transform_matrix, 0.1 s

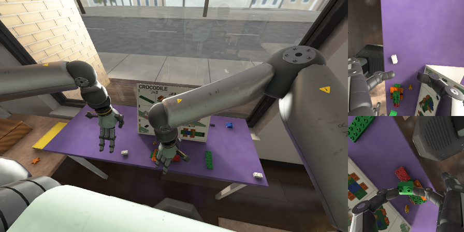R 366 80 78, 11 -5 -99, -90 43 -12, 25, tips 0 -23 129, 23 81 143, 0 20 130, -23 81 144. L 395 361 132, 0 1 -100, 100 6 0, 43, tips 0 31 129, 23 -100 132, 0 -30 131, -23 -99 132. Base. Camera 132 20 610, 66 14 -73, 21 -98 0
right matrix: -0.428 -0.897 0.113 0.366 -0.904 0.425 -0.050 0.080 -0.003 -0.123 -0.992 0.078; gripper: 0.025; thumb: 0.000 -0.023 0.129; index: 0.023 0.081 0.143; middle: 0.000 0.020 0.130; ring: -0.023 0.081 0.144
left matrix: -0.064 0.998 -0.005 0.395 0.998 0.064 0.005 0.361 0.006 -0.004 -1.000 0.132; gripper: 0.043; thumb: 0.000 0.031 0.129; index: 0.023 -0.100 0.132; middle: 0.000 -0.030 0.131; ring: -0.023 -0.099 0.132
base: 0.000 0.000 0.000

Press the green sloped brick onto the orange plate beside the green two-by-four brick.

right matrix: -0.158 -0.979 0.129 0.362 -0.987 0.157 -0.014 0.125 -0.006 -0.130 -0.992 0.078; gripper: 0.011; thumb: 0.000 -0.019 0.127; middle: 0.000 0.015 0.128; ring: -0.023 0.080 0.144
left matrix: -0.064 0.998 -0.004 0.395 0.998 0.064 0.006 0.361 0.006 -0.004 -1.000 0.132; index: 0.023 -0.103 0.128; ring: -0.023 -0.103 0.128
